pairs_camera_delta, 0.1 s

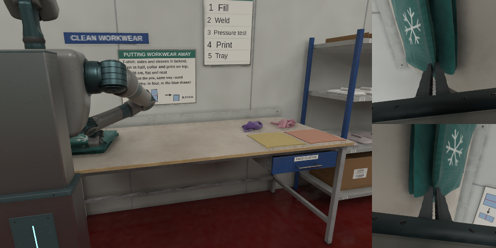R -501 102 1333, -12 35 93, -8 -94 34, 6. L -722 114 1306, -11 35 93, 8 93 -35, 7. Base. Camera 1285, -2 -97 -24

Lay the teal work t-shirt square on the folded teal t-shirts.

R: position x=+1 y=+9 z=-9 rotation rx=+0.4 ry=+0.6 rz=-0.3 grip=-1 | L: position x=+1 y=+9 z=-9 rotation rx=+0.6 ry=+0.0 rz=+0.2 grip=-1 | base forward=+0 left=+0 turn_left=+0.0
